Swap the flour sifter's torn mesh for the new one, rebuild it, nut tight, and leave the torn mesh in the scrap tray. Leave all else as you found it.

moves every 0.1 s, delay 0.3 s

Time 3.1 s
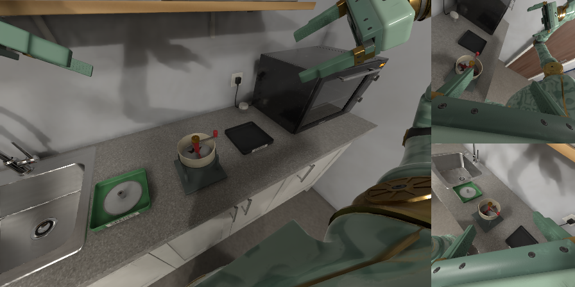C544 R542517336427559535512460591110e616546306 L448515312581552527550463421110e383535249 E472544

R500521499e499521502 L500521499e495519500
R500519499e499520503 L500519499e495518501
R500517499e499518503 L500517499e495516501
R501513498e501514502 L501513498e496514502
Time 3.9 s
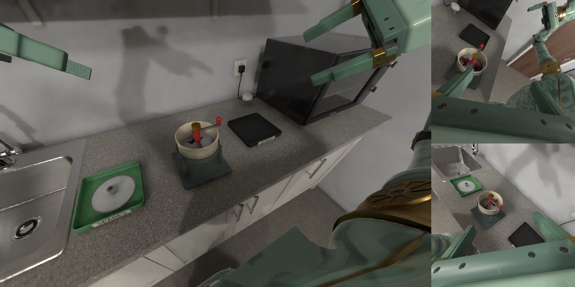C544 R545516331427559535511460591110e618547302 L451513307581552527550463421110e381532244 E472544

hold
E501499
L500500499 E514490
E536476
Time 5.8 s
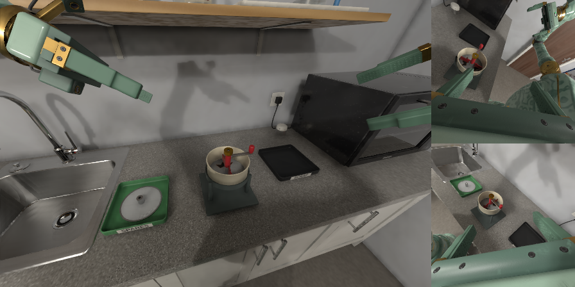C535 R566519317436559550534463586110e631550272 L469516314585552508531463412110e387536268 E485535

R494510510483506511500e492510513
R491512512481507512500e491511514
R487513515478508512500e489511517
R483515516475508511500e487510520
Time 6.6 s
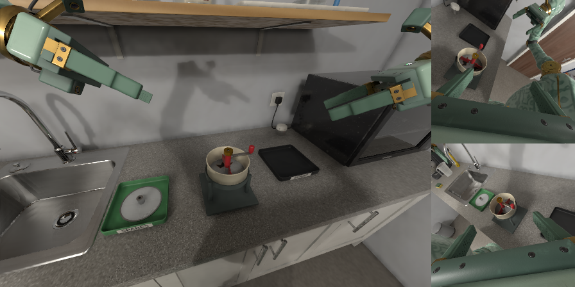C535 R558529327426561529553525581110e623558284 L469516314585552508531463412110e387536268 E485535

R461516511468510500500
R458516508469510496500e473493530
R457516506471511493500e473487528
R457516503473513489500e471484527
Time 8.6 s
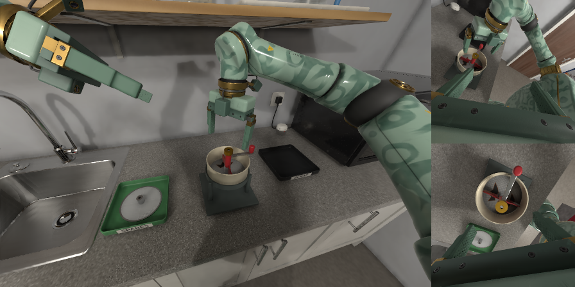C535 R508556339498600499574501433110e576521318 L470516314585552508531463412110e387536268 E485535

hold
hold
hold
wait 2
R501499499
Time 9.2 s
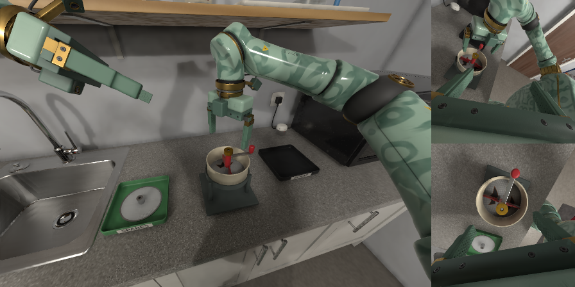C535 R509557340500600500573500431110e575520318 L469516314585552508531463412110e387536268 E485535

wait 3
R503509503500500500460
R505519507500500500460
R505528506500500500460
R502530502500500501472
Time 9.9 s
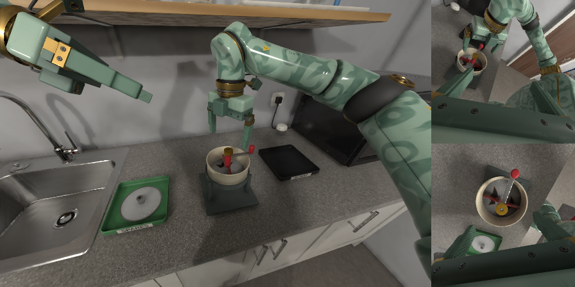C535 R509557340500600500573500431110e575520318 L469516314585552508531463412110e387536268 E485535

R500525500
R500517499
R500508499
hold
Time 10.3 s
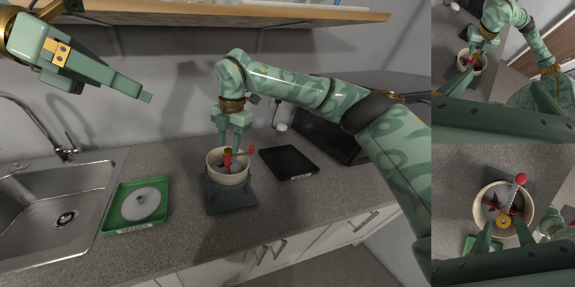C535 R510569342500600500573500431042e577528319 L469516314585552508531463412110e387536268 E485535

hold
R500500499500500500460
R500500499500500500460
R501500500500500500463
R500499500
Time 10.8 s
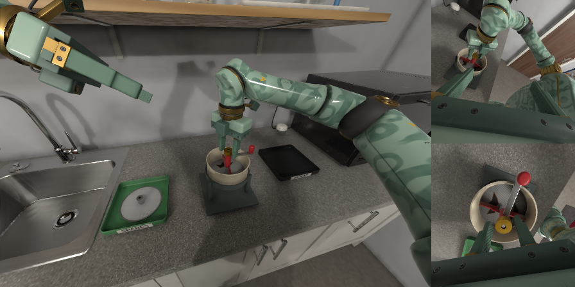C535 R510572342500600500572500431042e578530319 L469516314585552508531463412110e387536268 E485535

R500499500501499500500
R500499500501492500500
R500499500500484500500
R500499500500475500500
R500499500501468500500
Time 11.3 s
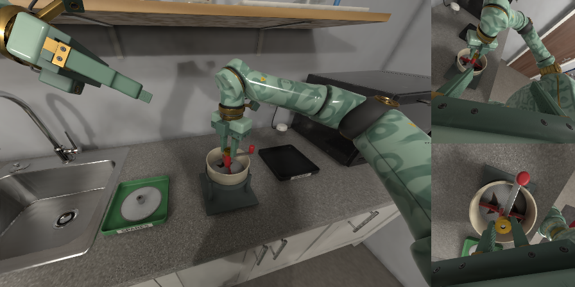C535 R510572342500600500573500431029e578530319 L469516314585552508531463412110e387536268 E485535

R500499500501459500500
R500499500501451500500
R500499500501447500500
R500499500500447500500
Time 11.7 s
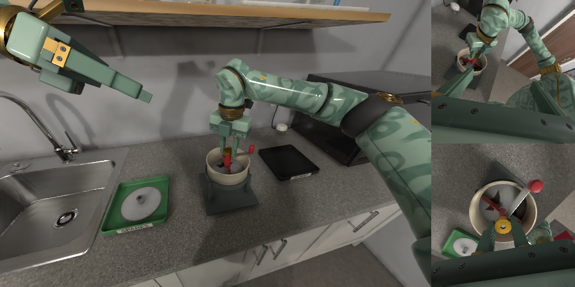C535 R510572342500600500594500466029e578527318 L469516314585552508531463412110e387536268 E485535

R500499500500447500500
R500499500501447500500
R500499500501447500500
R500499500500447500500
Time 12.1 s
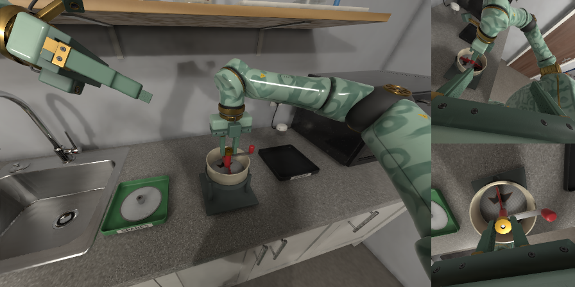C535 R510572342500600500591500541028e578523318 L469516314585552508531463412110e387536268 E485535

R500499500500447500500
R500499500500447500500
R500500500500447500500
R500500500500448500500
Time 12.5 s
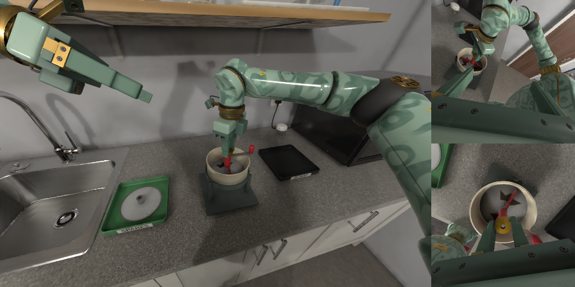C535 R510572342500600500536500593028e578520317 L469516314585552508531463412110e387536268 E485535

R500500500500447500500
R500500500500447501500
R500500500500447501500
R500500500500447500500
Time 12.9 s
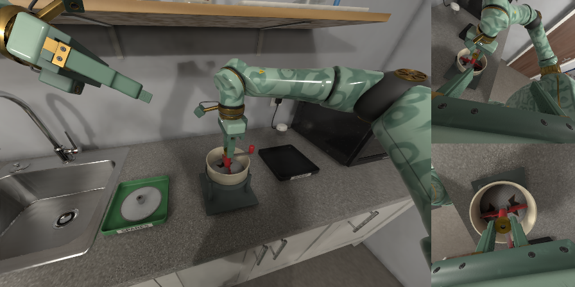C535 R510572342500600500470500595028e578518316 L469516314585552508531463412110e387536268 E485535

R500500500501447500500
R500500500501447501500
R500500499500447500500
R500500499500451500500
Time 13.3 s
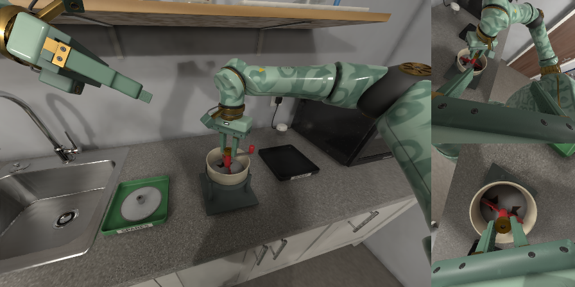C535 R510571342500600500407500537028e578515315 L469516314585552508531463412110e387536268 E485535

R500500499500469500500
R500500500500488500500
hold
hold
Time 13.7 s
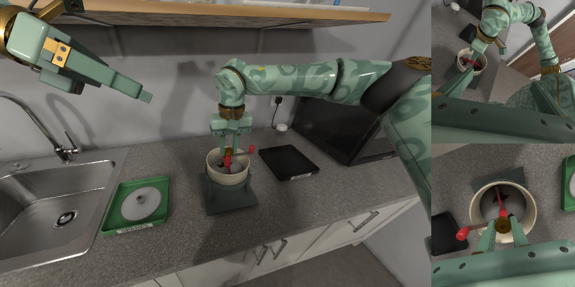C535 R510571342500600500406500467028e578513315 L469516314585552508531463412110e387536268 E485535

hold
hold
R500500499500500500511
hold
hold
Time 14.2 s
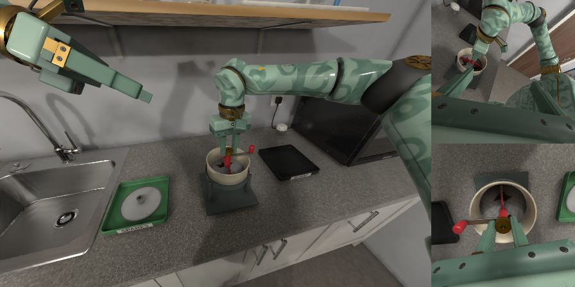C535 R510571342500600500407500462028e577513315 L469516314585552508531463412110e387536268 E485535

R500499500
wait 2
R500499499500523500500
R500499499500546500500
R500500499500555500500
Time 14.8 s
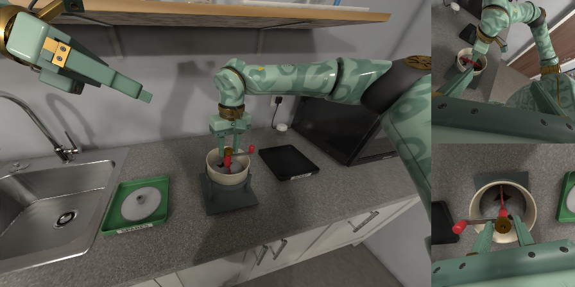C535 R510571342500600500407500462039e577513315 L469516314585552508531463412110e387536268 E485535

R500500500500556500500
R501500500500556500500
R501499499500556500500
R500499499500556500500e500509503
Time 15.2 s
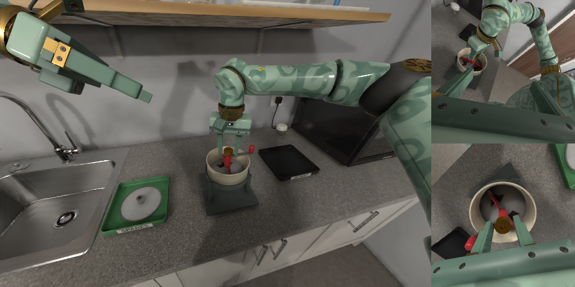C535 R510572342500600500403500524039e578514315 L469516314585552508531463412110e387536268 E485535

R500500500500556500500
R500500500500556500500
R500499499500556500500
R500499499500556500500
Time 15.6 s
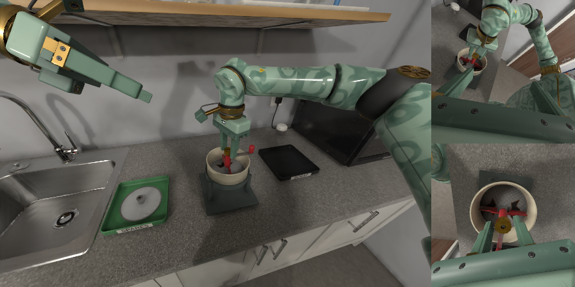C535 R510571342500600500462500592039e578518316 L469516314585552508531463412110e387535268 E485535

R500500499500556500500
R500500500500555500500
R500499500500555500500
R501500499500556500500
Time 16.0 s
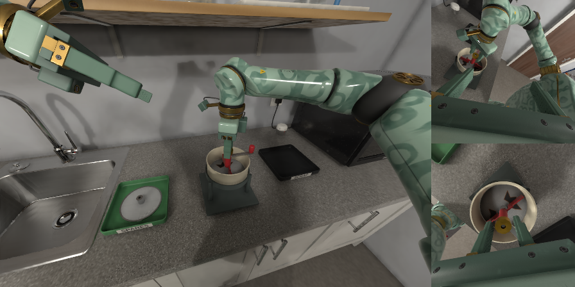C535 R510571342500600500542500591039e578520317 L470516314585552508531463412110e387535268 E485535

R500500499500556500500
R500499499500556500500
R500500500500556500500
R500500500500556500500
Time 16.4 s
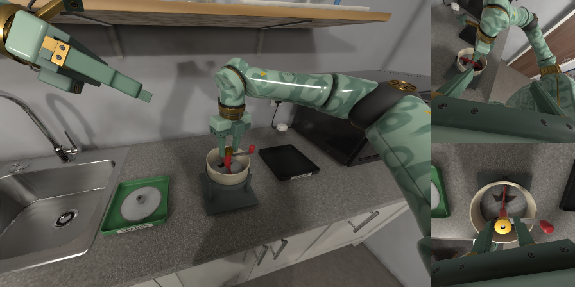C535 R511571342500600500591500541039e578522317 L470516314585552508531463412110e387535268 E485535

R500500499499555500500
R500499499500555500500e499511502
R500499499500556500500
R500500500499556500500
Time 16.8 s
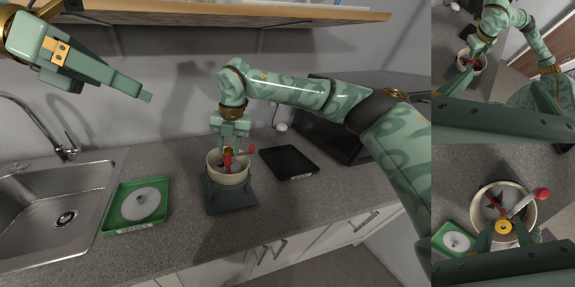C535 R510571342500600500588500452039e578527318 L470516314585552508531463412110e387535268 E485535

R500500500499556500500
R500500500500556499500
R501499499500556499500
R501499499500556500500
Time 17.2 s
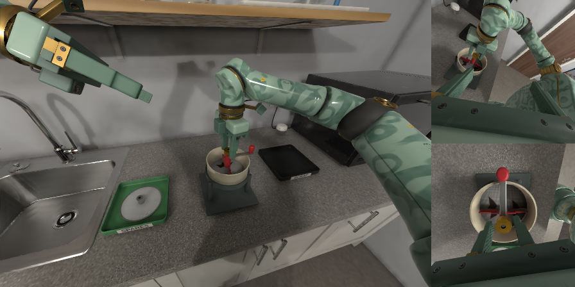C535 R510572342500600500534500406039e578531319 L469516314585552508531463412110e387536268 E485535

R500500499500552501500
R500500500500533500500
hold
hold
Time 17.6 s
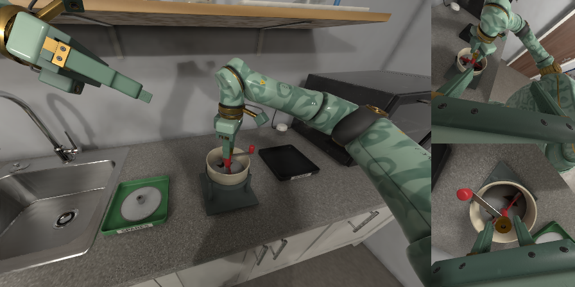C535 R510571342500600500447500415039e577536320 L469516314585552508531463412110e387536268 E485535

hold
R500499499500500500461
hold
hold
hold
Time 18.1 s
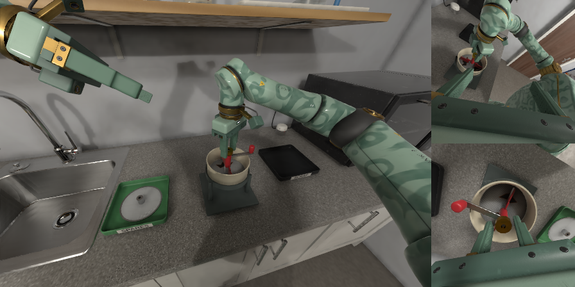C535 R510571342500600500438500421039e576536320 L469516314585552508531463412110e387536268 E485535

R500500500500496500500
R500500500500477500500e500500500
R501500500500456500500
R501499500500446500500
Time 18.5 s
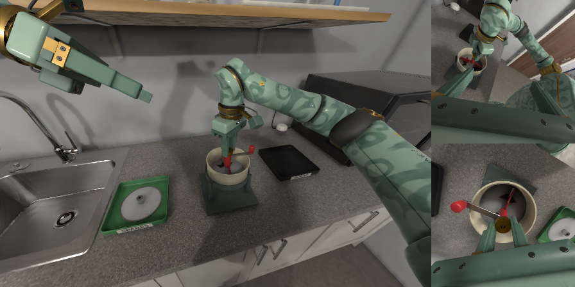C535 R510571342500600500438500422028e576536320 L469516314585552508531463412110e387536268 E485535

R501500500500445500500
R501500500500444500500
R501500500500444500500
R501500500500444500500
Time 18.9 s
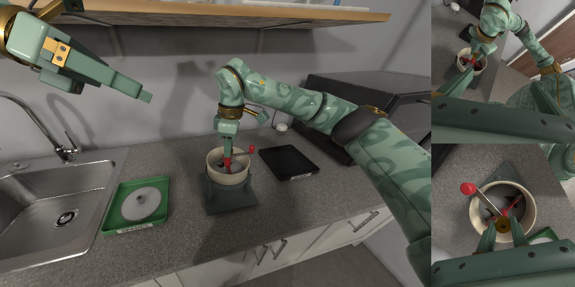C535 R510571342500600500486500401027e577534320 L469516314585552508531463412110e387536268 E485535

R501500500500444500500
R501500500500444500500
R500500500500444500500
R500500500500444500500
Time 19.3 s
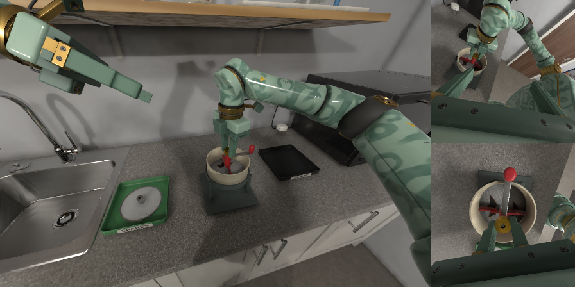C535 R510571342500600500563500423027e578529319 L469516314585552508531463412110e387536269 E485535

R500500500500444501500
R500500500500444501500
R500500500500444500500
R500500500500444500500
